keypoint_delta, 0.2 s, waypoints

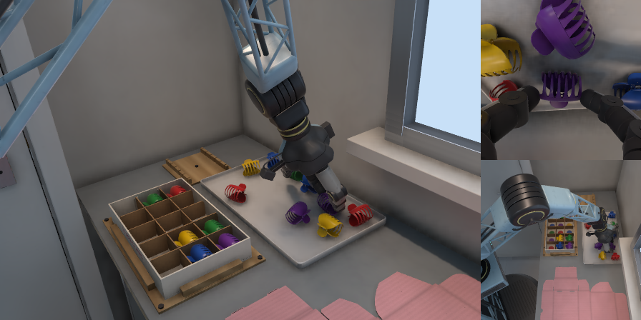R 146 481 754, 37 92 15, -36 0 93, 43, tips 0 -35 176, 30 125 157, 0 32 179, -30 124 157. Base. Camera 527, -4 46 89, 100 8 0

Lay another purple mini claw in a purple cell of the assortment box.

R500500500498500504502500496t500501499i500498502m500498499r500498502 B500500500
